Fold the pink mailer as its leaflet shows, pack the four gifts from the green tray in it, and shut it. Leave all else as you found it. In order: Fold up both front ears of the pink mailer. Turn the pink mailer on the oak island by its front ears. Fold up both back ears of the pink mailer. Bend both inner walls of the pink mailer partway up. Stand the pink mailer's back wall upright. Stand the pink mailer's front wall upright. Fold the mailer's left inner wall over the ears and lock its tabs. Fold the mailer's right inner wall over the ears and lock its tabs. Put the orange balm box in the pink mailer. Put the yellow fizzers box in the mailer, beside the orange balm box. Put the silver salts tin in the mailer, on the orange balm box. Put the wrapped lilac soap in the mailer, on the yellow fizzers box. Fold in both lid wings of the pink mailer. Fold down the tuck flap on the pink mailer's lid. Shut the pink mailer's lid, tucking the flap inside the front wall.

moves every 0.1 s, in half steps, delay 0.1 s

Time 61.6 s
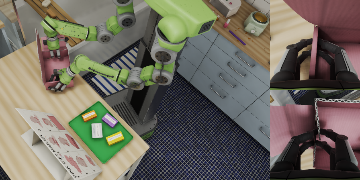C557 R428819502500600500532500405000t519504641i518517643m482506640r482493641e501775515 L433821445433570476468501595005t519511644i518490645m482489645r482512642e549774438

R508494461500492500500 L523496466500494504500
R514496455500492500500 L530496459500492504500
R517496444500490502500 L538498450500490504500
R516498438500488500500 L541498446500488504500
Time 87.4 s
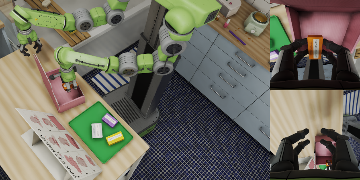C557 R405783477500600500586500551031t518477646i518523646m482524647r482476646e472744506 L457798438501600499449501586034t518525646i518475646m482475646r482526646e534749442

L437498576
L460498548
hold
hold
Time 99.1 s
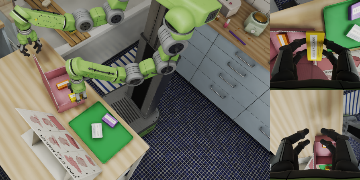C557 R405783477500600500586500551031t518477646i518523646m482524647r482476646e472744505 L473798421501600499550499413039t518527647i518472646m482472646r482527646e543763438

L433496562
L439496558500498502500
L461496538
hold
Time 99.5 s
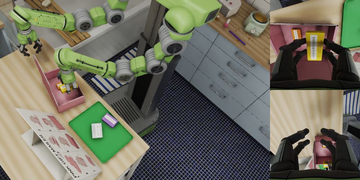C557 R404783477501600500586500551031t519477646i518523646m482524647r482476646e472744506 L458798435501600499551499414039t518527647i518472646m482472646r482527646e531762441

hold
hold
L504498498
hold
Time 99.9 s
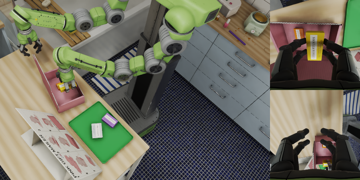C557 R405783477501600500586500551031t518477646i518523646m482524647r482476646e472744506 L457798436500600500551500414039t518527647i518472646m482472646r482527646e529762442

L502516500
L502550500
L504578500
L504586500
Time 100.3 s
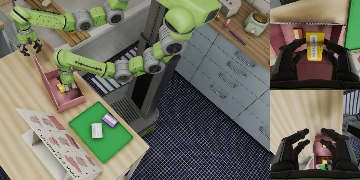C557 R404783477501600500586500551031t518477646i518523646m482524647r482476646e472744506 L457805436501600500551499414039t518527647i518472646m482472646r482527646e530764442

L504576500
L504558500
L504542500
L502528500
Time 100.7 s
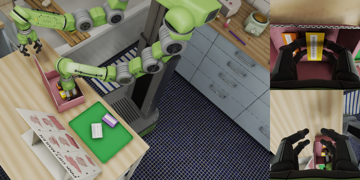C557 R405783477501600500586500551031t519477646i518523646m482524647r482476646e472744506 L457820436501600500551500414039t518527647i518472646m482472646r482527646e533769442

L502514500
hold
hold
hold
hold
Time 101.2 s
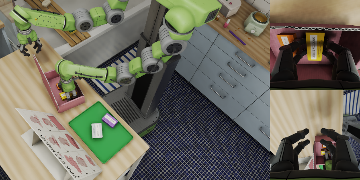C557 R405783477501600500586499551031t519477646i518523646m482524647r482476646e472744506 L457823436500600500551500414039t518527647i518472646m482472646r482527646e533770442

hold
L504498498
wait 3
Lt500495498i500507498m500507498r500493498
L502500500t499500500i500501500m500501500r500499500
Lt500501500i500499500m500499500r500501500
Lt500502500i500498500m500498500r500502500
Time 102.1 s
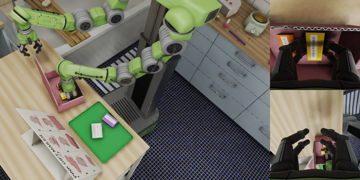C557 R405783477501600500586500551031t518477646i518523646m482524647r482476646e472744506 L457823436500600500551500414042t518529647i518470647m482471647r482529646e533770442

Lt500502500i500498500m500498500r500502500
Lt500502500i500497500m500497500r500502500
Lt500504500i500496500m500496500r500504500
Li500498500m500497500
hold
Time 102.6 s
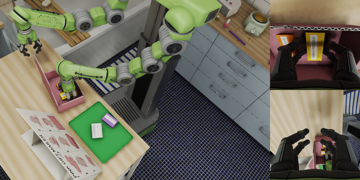C557 R404783477501600500586499551031t518477646i518523646m482524647r482476646e472744506 L457823436500600500551500414049t518532647i518467647m482467646r482532646e533770442

hold
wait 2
L504496500
L504494500
L502494500
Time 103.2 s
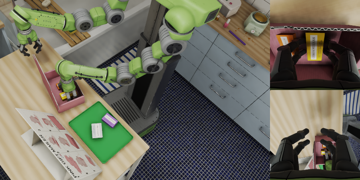C557 R405783477501600500586499551031t518477646i518523646m482524647r482476646e472744506 L457823436500600500551500414051t518534647i518467647m482466646r482534646e534770442

hold
L502496500
hold
hold
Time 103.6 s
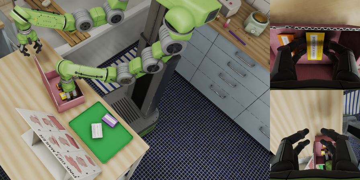C557 R405783477501600500586500551031t518477646i518523646m482524647r482476646e472744506 L457822436500600500551500414051t518534647i518467647m482466646r482534646e533770442

L504456500t501506500i500494500m500494500r500506500
L504414498t501511500i500489500m500489500r500511500
L504392496500498500500t500516500i500484500m500484500r500516500
L513404489500492500500t500513500i500486500m500487500r500514500
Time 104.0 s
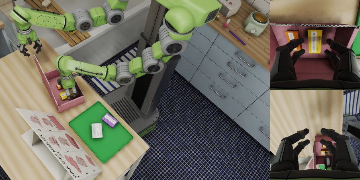C557 R404783477501600500586499551031t518477646i518523646m482524647r482476646e472744506 L457811436500600500551500414065t519541647i518460647m482459647r482540647e532768442

L542436456500472500500m500491500
L573472419502450498500m500496500
L593494395502436498500
L596498389500432498500
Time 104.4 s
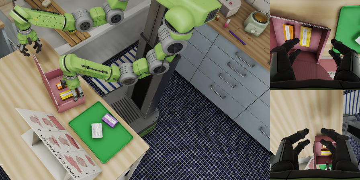C557 R404783477501600500586499551031t518477646i518523646m482524647r482476646e472744506 L466800425499600500570501429086t518551647i518449647m482449647r482551647e536766439

L597502393500432498500
L591504397500434498500
L582510408500440498500
L571516419498448498500
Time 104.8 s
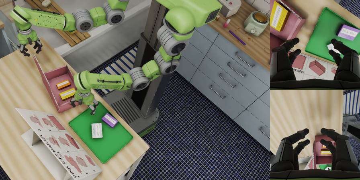C557 R405783477501600500586499551031t518477646i518523646m482524647r482476646e472744506 L485801403499600501595501468087t518552647i518449647m482449647r482552647e549766433

L564524428498454498500
L560526432498456498500
L558526436500458500500
L553524443500462500500
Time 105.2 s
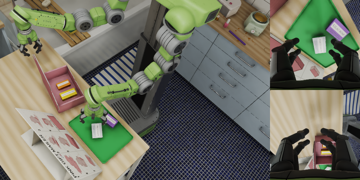C557 R405783477501600500586499551031t518477646i518523646m482524647r482476646e472744506 L497805389500600500600500501087t518552647i518449647m482449647r482552647e556770430

L535516465500476500500
L515506485498490498500
hold
Le509464509
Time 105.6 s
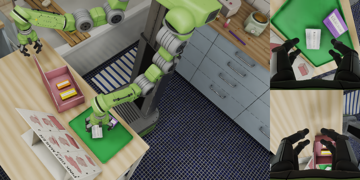C557 R405783477500600500586500551031t518477646i518523646m482524647r482476646e472744506 L503808382500600500599500515087t518552647i518449647m482449647r482552647e558773429

hold
hold
L502498502
L500498502
hold
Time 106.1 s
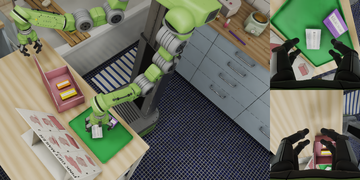C557 R405783477501600500586499551031t518477646i518523646m482524647r482476646e472744506 L503808382500600500599500515087t518552647i518449647m482449647r482552647e558772429

hold
Le511462509
Le511462509
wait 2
L498524502t500492500i500505500m500505500r500495500
L492548503e502518504
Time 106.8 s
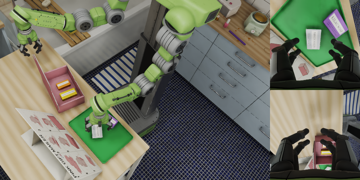C557 R405783477501600500586500551031t518477646i518523646m482524647r482476646e472744506 L503808382500600500599500515087t518552647i518449647m482449647r482552647e558772429

L494552501t500494500i500505500r500495500
L498540500t500499500i500505500m500505500r500495500
L502534502i500505500m500505500r500495500
L502530502i500505500m500505500r500495500
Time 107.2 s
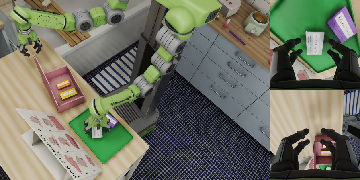C557 R405783477501600500586499551031t518477646i518523646m482524647r482476646e472744505 L501818382501600500599499515074t518544647i518454647m482454647r482546647e559776430

L502518500t500499500i500505500m500505500r500495500
L502506500t500497500i500505500m500505500r500495500
Lt500495500i500505500m500505500r500495500
Lt500495500i500505500m500505500r500495500
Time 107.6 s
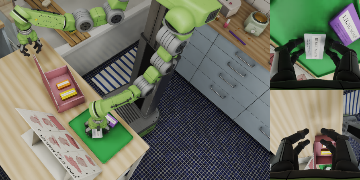C557 R405783477501600500586500551031t519477646i518523646m482524647r482476646e472744506 L501822382500600500599500515068t518544647i518460647m482459647r482541647e559777430

Lt500495500i500505500m500505500r500495500
Lt500495500i500505500m500505500r500495500
Lt500495500i500505500m500505500r500495500
Lt500495500i500505500m500505500r500495500
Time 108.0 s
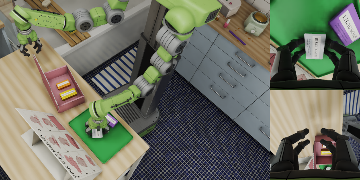C557 R405783477501600500586499551031t519477646i518523646m482524647r482476646e472744505 L501822382500600500599500515058t518538647i518464647m482464647r482536647e559777430

Lt500495500i500501500m500500499r500499500
Lt500498499i500503499m500504499r500497499
Lt500494499i500510498m500510498r500491498
Lt500491498i500517496m500517497r500485497
Lt500489498i500517497m500517497r500484497
hold
Li500515497r500483497
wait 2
L502464502
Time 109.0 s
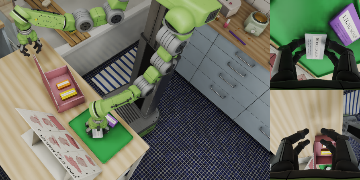C557 R405783477501600500586500551031t518477646i518523646m482524647r482476646e472744506 L501822382500600500599500515050t518534647i518468647m482468647r482533646e559777430

L498430504500502502500
L482416522500512502500
L468426545500524500500
L450434569500536498500
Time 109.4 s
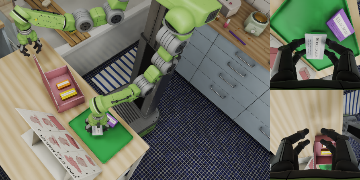C557 R405783477501600500586499551031t518477646i518523646m482524647r482476646e472744506 L501813383499600500599501514050t518534647i518468647m482467647r482533647e558774430

L437442584500542500500
L434454588502544500500
L437468584502542500500
L441484580500538500500
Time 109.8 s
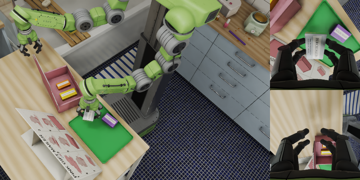C557 R405783477501600500586499551031t518477646i518523646m482524647r482476646e472744505 L488800399500600499599500484050t518534647i518468647m482467647r482533647e552765432

L443494576500536502500
L444498573502536502500
L444498573502536502500
L445498575500536500500
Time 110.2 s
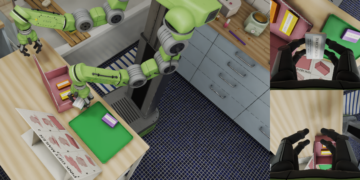C557 R405783477501600500586499551031t518477646i518523646m482524647r482476646e472744505 L476798415500600500591500459050t518534647i518468647m482467647r482533647e545763436

L445498575500536500500
L445498575502536502500
L445496575502536502500
L444496573500536502500
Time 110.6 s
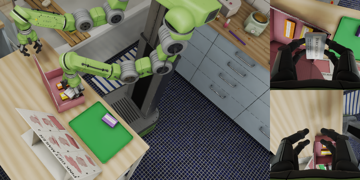C557 R405783477501600500586500551031t519477646i518523646m482524647r482476646e472744505 L465798429501600499579499439050t518534647i518468647m482467647r482533647e536761440

L446496573500534502500
L446498573500534502500
L450496569500532502500
L468496545502522502500
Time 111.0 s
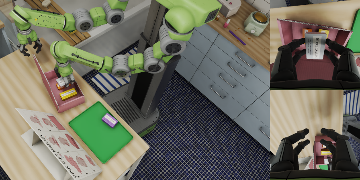C557 R404783477501600500586500551031t519477646i518523646m482524647r482476646e472744506 L453798444501600499562499421050t518534647i518468647m482467647r482533647e525758446

hold
hold
L506498495
L504504498
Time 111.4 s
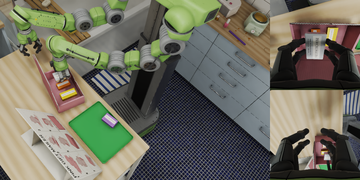C557 R404783477501600500586500551031t518477646i518523646m482524647r482476646e472744505 L447798452501600500551500414050t518534647i518468647m482467647r482533647e522756448

L502534500
L502564500
L502578500
L502570498
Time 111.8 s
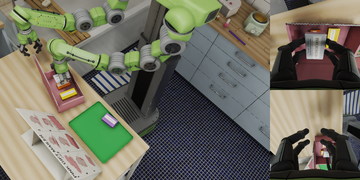C557 R405783477501600500586500551031t519477646i518523646m482524647r482476646e472744506 L447805452501600500551500414050t518534647i518468647m482467647r482533647e523758448

L504552498
L504532500
L504514500
hold
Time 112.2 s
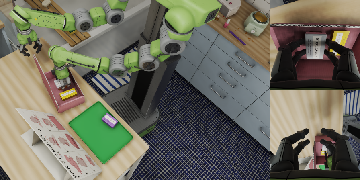C557 R404783477501600500586499551031t518477646i518523646m482524647r482476646e472744506 L447817452501600500551500414050t518534647i518468647m482467647r482533647e524762448

hold
hold
hold
L504498498
hold
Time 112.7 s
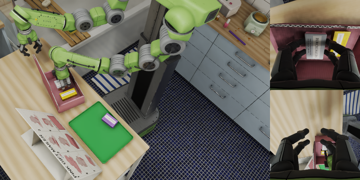C557 R404783477501600500586499551031t518477646i518523646m482524647r482476646e472744505 L447817452500600500551500414050t518534647i518468647m482467647r482533646e524762448

L504498498
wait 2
Lt500492499i500512498m500512498r500488498
Lt500497499i500504499m500504499r500496499
Lt500501500i500499500m500499500r500501500
Lt500501500i500499500m500499500r500501500
Lt500502500i500498500m500498500r500502500
Lt500502500i500498500m500498500r500502500
Lt500504500i500496500m500496500r500504500
Lt500503500i500496500m500496500
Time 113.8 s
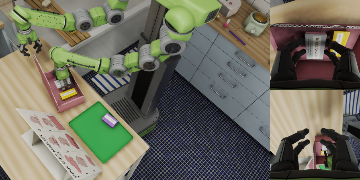C557 R405783477501600500586499551031t518477646i518523646m482524647r482476646e472744505 L447817452500600500551500414056t518537647i518465647m482464647r482536646e524762448

hold
Li500498500
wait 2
L502492500
L502456500
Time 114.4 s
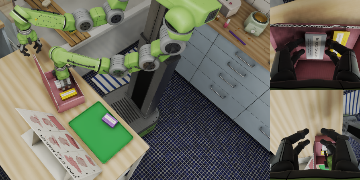C557 R405783477501600500586499551031t518477646i518523646m482524647r482476646e472744506 L447817452500600500551500414062t518539647i518461647m482461647r482539646e524762448

L506418497
L523412484500510500500
L547432468500520500500
L579462443500534500500
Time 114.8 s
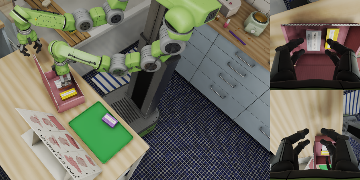C557 R404783477501600500586499551031t518477646i518523646m482524647r482476646e472744506 L450803450500600500548500412062t518539647i518461647m482461647r482539646e524760447

L604484424500546498500
L617498413498554498500
L616500411498554498500
L617500413500554498500
